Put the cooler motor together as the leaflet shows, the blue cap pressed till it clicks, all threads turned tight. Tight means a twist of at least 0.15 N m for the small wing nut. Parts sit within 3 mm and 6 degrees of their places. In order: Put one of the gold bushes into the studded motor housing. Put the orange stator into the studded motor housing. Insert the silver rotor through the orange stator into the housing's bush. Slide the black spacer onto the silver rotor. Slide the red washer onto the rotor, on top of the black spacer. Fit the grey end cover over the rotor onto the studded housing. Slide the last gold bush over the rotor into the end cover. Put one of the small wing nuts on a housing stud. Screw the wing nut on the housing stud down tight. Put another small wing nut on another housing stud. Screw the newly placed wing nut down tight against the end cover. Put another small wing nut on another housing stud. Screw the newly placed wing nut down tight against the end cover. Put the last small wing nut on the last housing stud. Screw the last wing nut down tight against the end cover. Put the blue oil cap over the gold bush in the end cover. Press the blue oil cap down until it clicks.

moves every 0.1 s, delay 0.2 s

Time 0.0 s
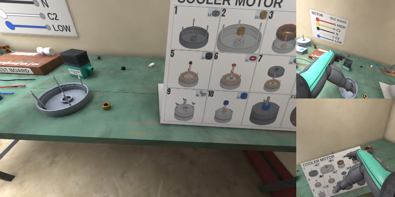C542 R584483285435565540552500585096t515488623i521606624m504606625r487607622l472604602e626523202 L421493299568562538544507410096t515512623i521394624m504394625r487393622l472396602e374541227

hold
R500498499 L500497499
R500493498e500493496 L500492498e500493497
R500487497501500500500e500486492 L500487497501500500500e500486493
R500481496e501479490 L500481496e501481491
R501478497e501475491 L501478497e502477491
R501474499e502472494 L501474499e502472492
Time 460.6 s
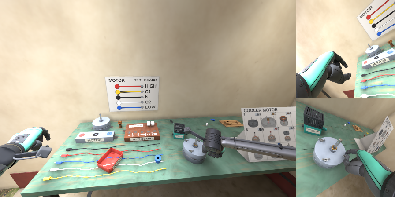C522 R573621344500600500570500571000t532578594i531611621m505540564r490537559l478538555e615547269 L394586337481582554528557423009t515471625i515437625m506456574r490460566l479461560e387592215

R486500492i497497501
R484500499
R485499505
R490492505i501495502
R497487505i502495502
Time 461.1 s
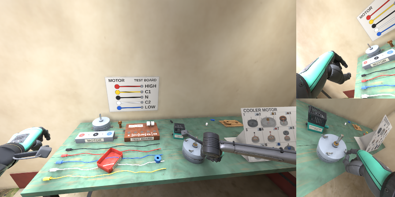C522 R568621340500600500571500570000t532578594i525613620m505540564r490537559l478538555e615547269 L394585337481582554528557423009t515471625i515437625m506456574r490460566l479461560e387592215

R508489513i502497501
R517496520i503500500
R514506515i502502500
R506512505i501503499
R504509496
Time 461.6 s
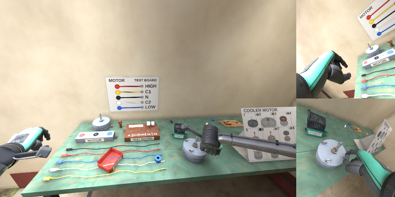C522 R571618346500600500571500571000t532578594i528607622m505540564r490537559l478538555e614546271 L394586337481582554528557423009t515471625i515437625m506456574r490460566l479461560e387592215

R506503491
R505500487
R502500486e505498492
R496500487e502497497
R492499490i498497501
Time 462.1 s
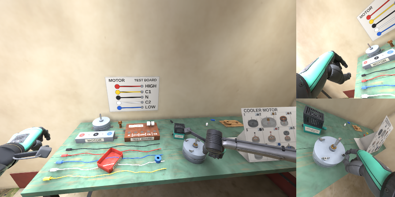C522 R574621342500600500570500571000t532578594i530612620m505540564r490537559l478538555e616548268 L394586337481582554528557423009t515471625i515437625m506456574r490460566l479461560e387592215

R493493494
R497487498i499496502
R499490500i500496502
R500496500i501499501
Ri501501500
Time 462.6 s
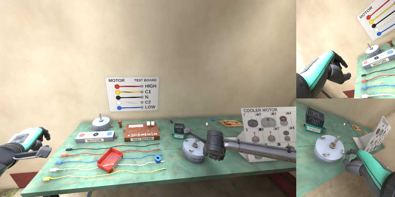C522 R571618339500600500571500571000t532578594i528609621m505540564r490537559l478538555e616546267 L394586337481582554528557423009t515471625i515437625m506456574r490460566l479461560e387592215

hold
R500499500
R500495500
R501490500
R500482499
R500475499
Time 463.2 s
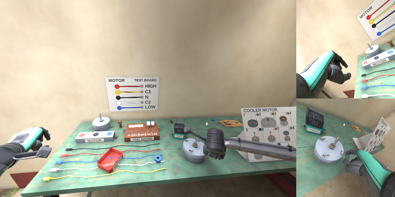C522 R571616339500600500571500571000t532578594i529610622m505540564r490537559l478538555e616546267 L394586337481582554528557423009t515471625i515437625m506456574r490460566l479461560e387592215

R500472500
R500473500
R500479500
R500487500
R500494500
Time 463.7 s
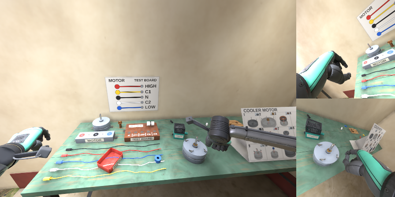C522 R571603339500600500571500571000t532578594i529610622m505540564r490537559l478538555e618544265 L394586337481582554528557423009t515471625i515437625m506456574r490460566l479461560e387592215

hold
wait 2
Rt500499503i499500500
Rt499486516i496499501m500501501
Rt494460529i491498502m501502505r500501501l501500501
Rt489432528i491496502m501501506r500502505l501500502
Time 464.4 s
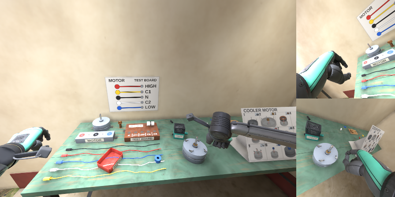C522 R571601339500600500571500571000t532577596i528610622m505540564r490537559l478538555e618543264 L394586337481582554528557423009t515471625i515437625m506456574r490460566l479461560e387592215

Rt486428513i492496501m501502507r500501504
Rt488449500i495498501m500502505l500501504
Rt493474495m500502504r500500502l500501503
Rm500501502
Rr500501501
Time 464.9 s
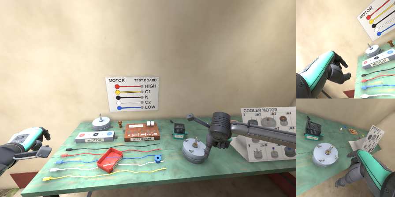C522 R571601339500600500571500571066t517494625i516606624m506543573r490539563l478538558e618543264 L394586337481582554528557423009t515471625i515437625m506456574r490460566l479461560e387592215

R500500500500498500500t499509501i499496501r500501502
R501499501501494500500t500515501i500490501
R502499504502487500500t500515501i500488501
R504500506502480500500t500512500i500491500
R505500508502475499500t500513500i500490499
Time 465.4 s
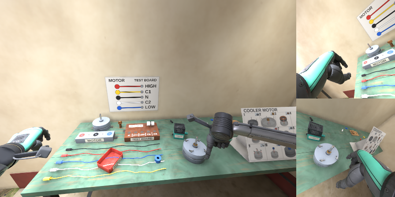C522 R571601340500600501566499575055t515500624i515596626m506543574r490540566l478539559e618543263 L394586337481582554528557423009t515471625i515437625m506456574r490460566l479461560e387592215

R506499509503472499500t500514500i500490500
R506499509504470500500t500512500i500490500
R506499509504470500500t500510500i500488500
R506499510503470500500t500508500i500488500
R505500510503470500500t500508500i500487500
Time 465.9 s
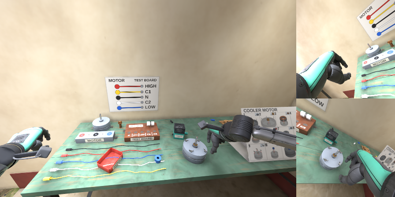C522 R574601344500600505522495597028t515519625i515580626m506544574r490540566l478539559e623545252 L394586337481582554528557423009t515471625i515437625m506456574r490460566l479461560e387592215

R505500510503470500500t500501499i500496499
R506500509503470500500t501512497i501487497m500500498r500501498l501501499
R506499510503470500500t500503500i500496500m499500500r500501500l501500500
R506499510504470500500m500500501
R506499510504470500500t499500500i500499500m500500501e497497512
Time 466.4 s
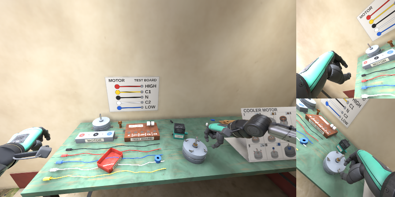C522 R577601350496600509467491594008t516530623i516562624m506543573r490540565l479539559e625546247 L394586337481582554528557423009t515471625i515437625m506456574r490460566l479461560e387592215

R506500510503470500500t501513496i502486495m500500497r500500497l500501498e495496517
R505499510503470500500t500500501i500501500m500501500r499500500l499500500
R504500509503472500500m500500501r500500501l500500501
R503498507503477500500t499493502i498508503
R502499504503484500500i499503501
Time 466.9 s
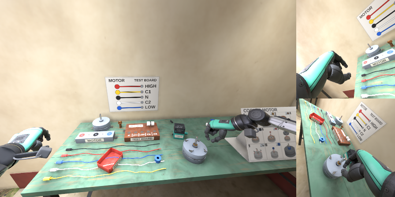C522 R580601355491599510423486562002t515534623i516558624m506544573r490540565l478539559e622545255 L394586337481582554528557423009t515471625i515437625m506456574r490460566l479461560e387592215

R501499502502490500500
hold
hold
hold
hold
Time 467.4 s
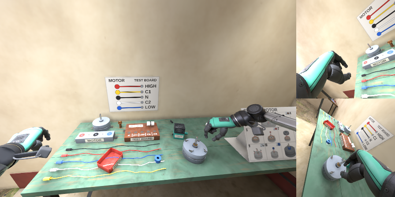C522 R581601357488599511412485544009t515530624i515563625m506544574r490541566l479539560e619546262 L394586337481582554528557423009t515471625i515437625m506456574r490460566l479461560e387592215

R500500500
R500501500
hold
R500500499
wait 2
R500504500
R500509500
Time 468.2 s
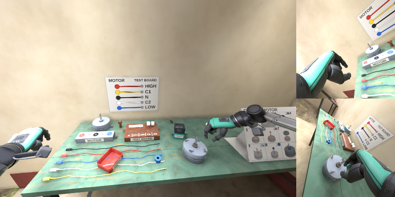C522 R581601357488599511412485544009t515530624i515563625m506544574r490541566l479539560e619546262 L394586337481582554528557423009t515471625i515437625m506456574r490460566l479461560e387592215

R500517500
R500521501
R500518500
R501512500
R501506500
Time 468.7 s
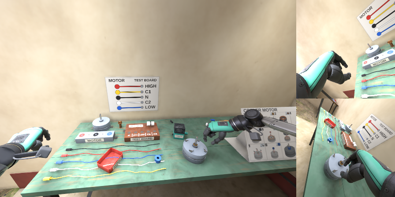C522 R581608357488599511412485544009t515530624i515563625m506544574r490541566l479539560e619547263 L394586337481582554528557423009t515471625i515437625m506456574r490460566l479461560e387592215

hold
hold
R499503498
R498507497
R497512496
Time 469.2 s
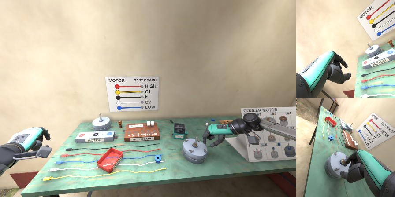C522 R581611357488599511412485544009t515530624i515563626m506544574r490541566l479539560e618548263 L394586337481582554528557423009t515471625i515437625m506456574r490460566l479461560e387592215

R496515497499501500500
R496515498
R497513499e498498504
R499508500e498498504
R499504501e499501501
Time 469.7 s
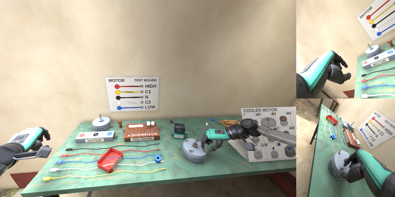C522 R579618355488599510412485545009t515530624i515563625m506544574r490541566l479539560e618550263 L394586337481582554528557423009t515471625i515437625m506456574r490460566l479461560e387592215

hold
hold
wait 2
Rt500503500i500497500
Rt500505500i500495500
Rt500505500
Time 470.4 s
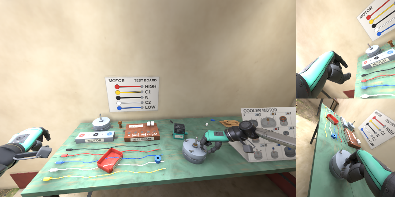C522 R579620356489599511412485545009t515530624i515563626m506544574r490541566l479539560e618550264 L394586337481582554528557423009t515471625i515437625m506456574r490460566l479461560e387592215

Rt501505499i501494499m500500499r500500499l500500499
Rt500501500i500498500m500500499l500500499
Rt501504499i501495499
R500500500t501509497i502491497m500500497r500500497l500500498
Rt500500501i500502500m500500501r500500501l500500501
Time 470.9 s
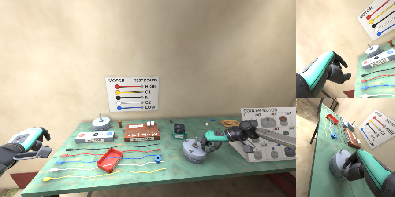C522 R579620356489599511412485545000t515535624i516557625m506543574r490540566l479539559e618550264 L394586337481582554528557423009t515471625i515437625m506456574r490460566l479461560e387592215

hold
Ri499506502
Rt500499500i499503501
R500500500500501499500i499500500
R500500500500506500500i500499500
